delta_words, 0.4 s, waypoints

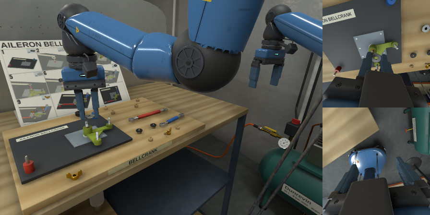R 385 177 706, 0 100 0, 94 0 35, 94. L -188 210 477, 0 100 0, 94 -1 33, 24. Camera 308, 1 37 93, 100 -2 0

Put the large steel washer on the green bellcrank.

R right 1 L left 10 near 3 tipaway 0 close 24
